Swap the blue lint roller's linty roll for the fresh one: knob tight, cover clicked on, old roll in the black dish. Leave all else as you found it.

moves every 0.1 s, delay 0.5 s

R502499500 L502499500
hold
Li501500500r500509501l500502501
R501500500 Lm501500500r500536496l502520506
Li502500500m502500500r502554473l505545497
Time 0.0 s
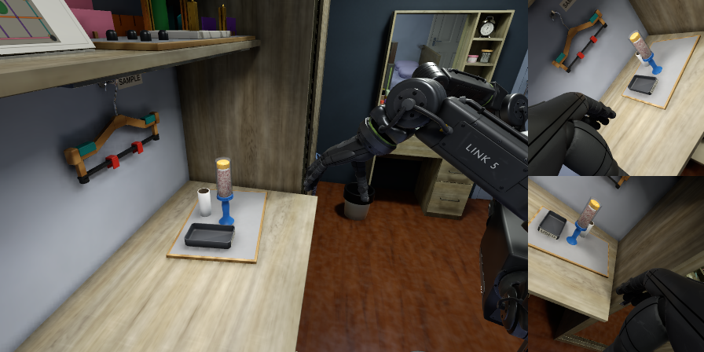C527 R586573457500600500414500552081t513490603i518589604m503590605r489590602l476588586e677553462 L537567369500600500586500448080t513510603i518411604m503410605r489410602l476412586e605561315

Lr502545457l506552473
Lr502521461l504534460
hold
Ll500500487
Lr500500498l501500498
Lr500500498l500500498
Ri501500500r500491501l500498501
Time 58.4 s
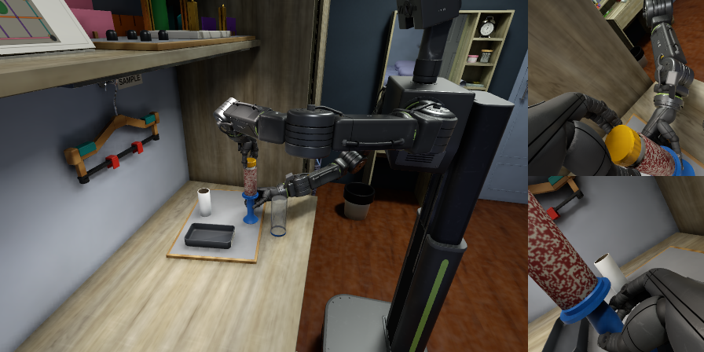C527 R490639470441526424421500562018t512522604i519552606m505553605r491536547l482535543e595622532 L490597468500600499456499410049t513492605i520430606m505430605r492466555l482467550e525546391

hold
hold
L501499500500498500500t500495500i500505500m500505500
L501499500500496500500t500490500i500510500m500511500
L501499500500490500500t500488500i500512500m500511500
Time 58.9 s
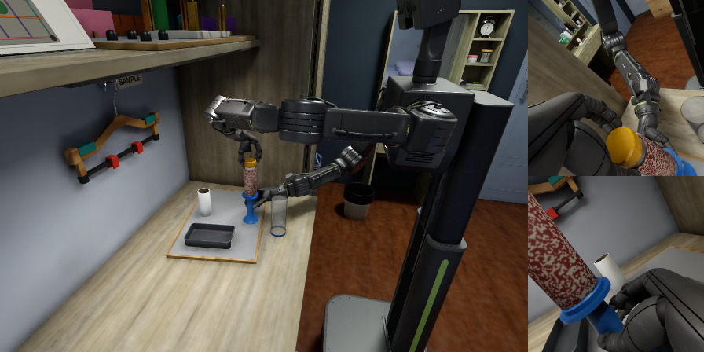C527 R490639470441526424421500562018t512522604i519552605m505553605r491536547l482535543e595622532 L490597469500600500428500430049t513492605i520430606m505430605r492467556l482467550e522544402

L501499500499481500500t500497500i500501500m500501500
L501500500499464501500t501495499i499500499m500500499r500499498l500499499e508489470
L501500499500448501500t501490498i499503499m500503498r500500497l501500498
L501499499500437501500e517473459
L502498499501433500500t501489498i499508499m500508498r500500498l501500498e519460470
L502498501502434500500i499509499r500500498l500500498
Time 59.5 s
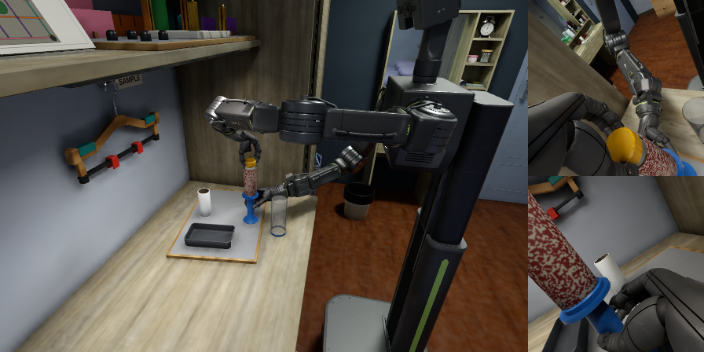C527 R490639470441526424421500562018t512521604i519552605m505553605r491536547l482535543e595622532 L490597469500600500431501427036t512486605i520437606m505437606r492467556l482468550e523544401

L502499503502437500500r500500498l500500498e522424520
L502498501502444500500i499507499r500500498l500500498e523424538
L502498499501452500500t501488498m499505499r500500498l500500498e519442538
L502498499501458500500e510471524
L501498500500459500500r500500498l500499498e500496508
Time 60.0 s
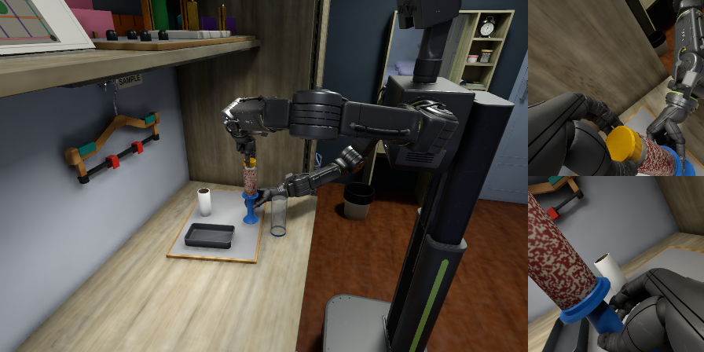C527 R490639470441526424421500562018t512522604i519552605m505553605r491536547l482535543e595622532 L490597468500600498495498400035t513483604i520436605m506436605r492467553l483467548e528535388

L499498500500451501500e490516500
L498498501500442502500e482531502
L499497501501434502500i500506499r499499499l500499499e481528517
L499497501500431502500e486513538
L501497501500430501500e495495557
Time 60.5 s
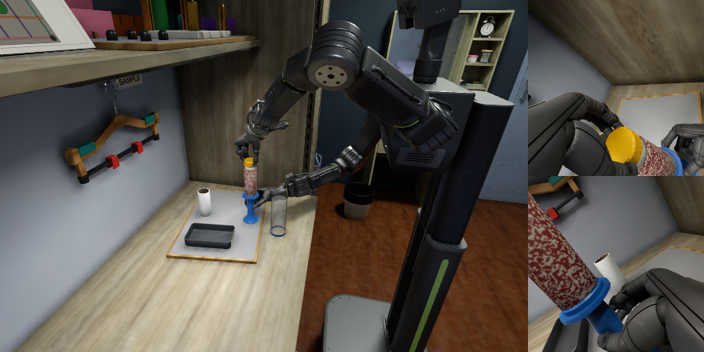C527 R490639470441526424421500561018t512521605i519552605m505552605r491536547l482535543e595622532 L490597469501600499566499425034t512485604i520437605m505438605r492467550l482467545e535511397

L502497501499430501500e505483571
L502497501499430501500r500499499e508487572
L501497500499434501500e509494566
L501498501500452500500
L501498501500473500500e504501526
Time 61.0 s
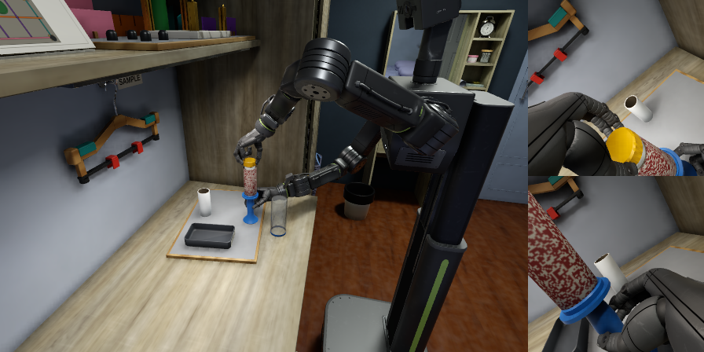C527 R490639470441526424421500562018t512521605i519552605m505552605r491536547l482535543e595622532 L490596468501600500600499496034t512485604i520437605m505438605r492466548l482466543e530518402

hold
hold
hold
L501500500
L501495501500501500500
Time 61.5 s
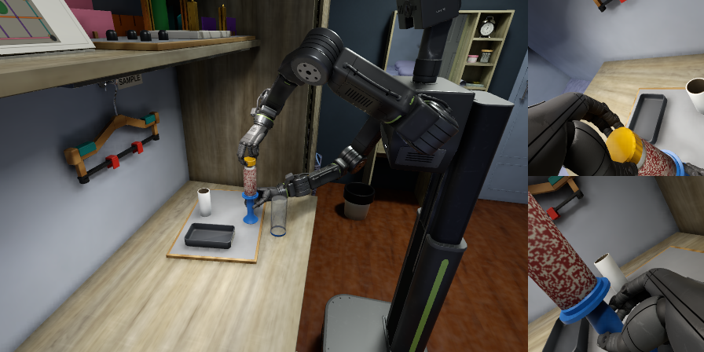C527 R490639470441526424421500562018t512521605i519552605m505552605r491536547l482535543e595622532 L490596469500600500563500578034t512485604i520437605m505438605r491465547l482465543e532514427

L499485503500503500500e506492503
L496479510500505500500e508491507
L492480519500506500500e507495514
L489491525500508500500e502505520
L487504528500509500500e497515521
L487521528500511500500e490528518
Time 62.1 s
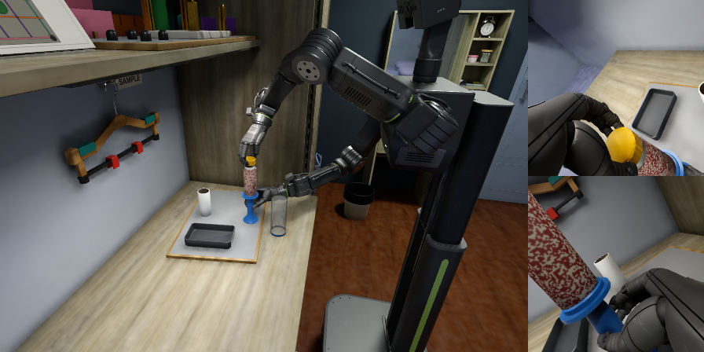C527 R490639470441526424421500562018t512521605i519552605m505552605r491536547l482535543e595622532 L490595469500600500555500583034t512485604i520437605m505438605r492465547l482465543e533514430

L488538527500513500500e484541514
L489552524500514500500e479554509
L490560522500515501500e481558506
L492564519501515501500e483561505
L493566517501515501500e488561504
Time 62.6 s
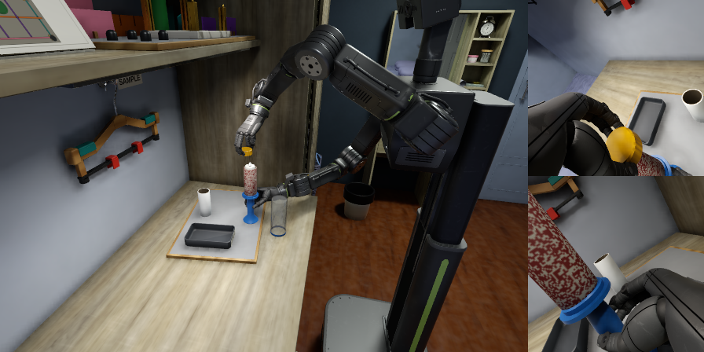C527 R490639470441526424421500562018t512521605i519552605m505552605r491536547l482535543e595622532 L486590476500600500563500578034t512485604i520437605m505438605r492465547l482465543e535513435

L494567515501515501500e491565502
L494567514501515501500e496567503
L494567514501515501500e501570503
L495566513501514500500e507570504
L497561510501512500500e511564505
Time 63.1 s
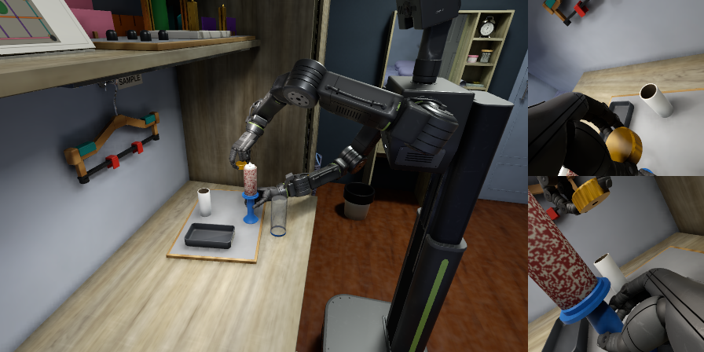C527 R490639470441526424421500562018t512521605i519552605m505552605r491536547l482535543e595622532 L481610487501600499577500564034t512485604i520437605m505438605r492465547l482465543e528533439

L498552506500509501500e514554506
L499538502500506501500e512538504
L501522500
Lt500488498i499506499m501505499r500499500
hold
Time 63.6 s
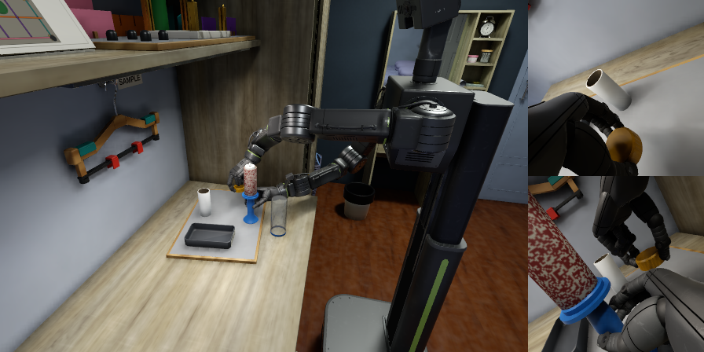C527 R490639470441526424421500562018t512521605i519552605m505552605r491536547l482535543e595622532 L478637493501600500588500547034t512485604i520437605m505438605r492465547l482465543e526560441

hold
hold
hold
hold
L500499499
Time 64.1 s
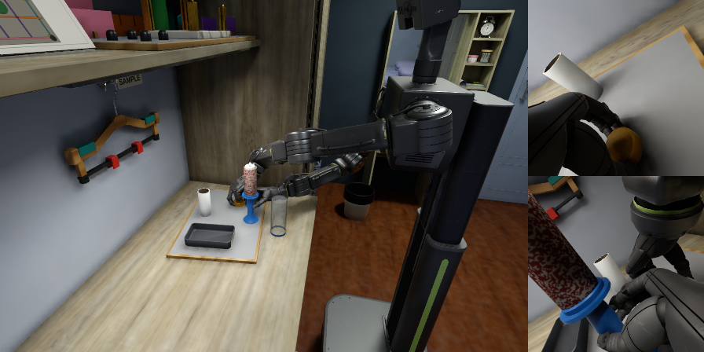C527 R490639470441526424421500562018t512521605i519552605m505552605r491536547l482535543e595622532 L477652495501600499592500539034t512485604i520437605m505438605r492465547l482465543e530575443

hold
hold
L501500499500501500500t501494499i499503499m500503499
L501500499500502500500t501500500i500501500m500501500
Lt500501500i500499500m500499500
L501497499t500501500i500498500m500498500
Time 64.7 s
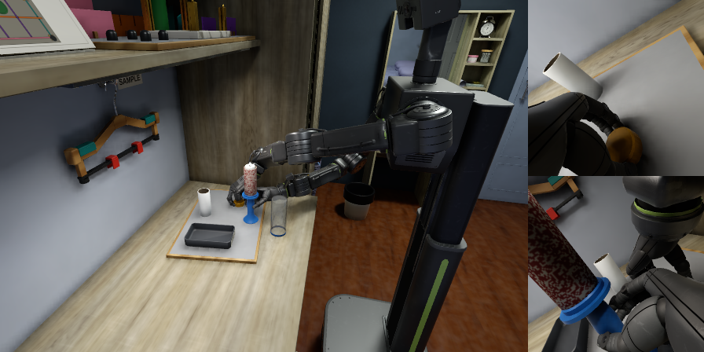C527 R490639470441526424421500562018t512521605i519552605m505552605r491536547l482535543e595622532 L477652495500600500592500539034t512485604i520437605m506438605r492464547l482465543e530575443

L501487499500501500500t499502500i500498500m500497500
L501474498t500503500i500497500m500497500
L502458495501502500500t500508500i500492500m500492500r500500501l500500502
L504445492501504500500t501509500i500491500m500491500r500502505l500501503e483458476
L505436489500505500500l501502503e484444477
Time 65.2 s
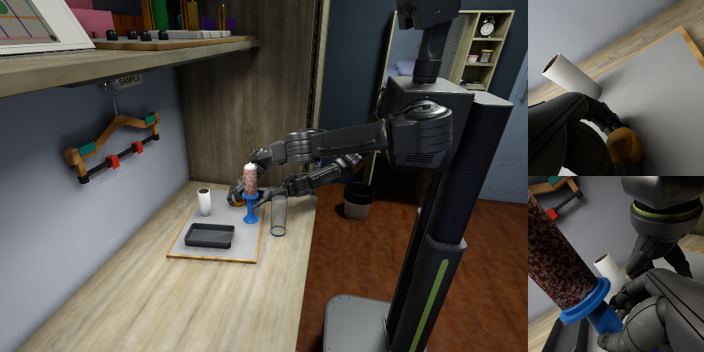C527 R490639470441526424421500562018t512521605i519552605m505552605r491536547l482535543e595622532 L477652495500600500593500538037t512486604i520436605m506437605r492464547l482465543e530575442

Re500499499 L507433486499505500500t500503500r500501503l500501504e488436477
L508433483499505500500t500501500r500500502e493436475
L510433480500505499500r500500502e497438473
L512435475500506499500l500500501e502437470
L515438470500506499500r500500502l501500501e509433469
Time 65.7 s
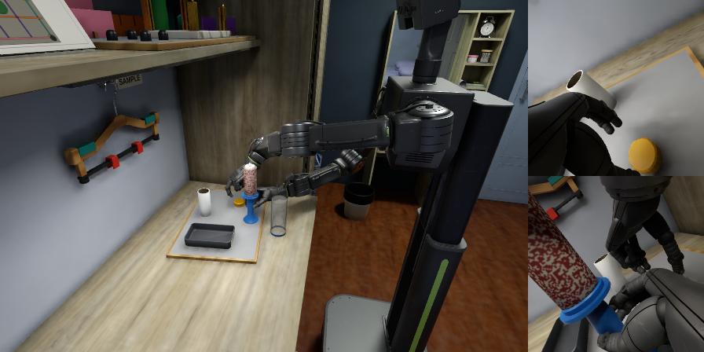C527 R490639470441526424421500562018t512521605i519552605m505552605r491536547l482535543e595622532 L478638493500600501594500535054t512494605i520427605m506428605r492466550l482466545e526567436

L518444464499505499500r500500502e514435465
L520451460499505499500e515448459
L519463461499504499500l500500501e513464459
L517476466500504499500
L512494476500503499500
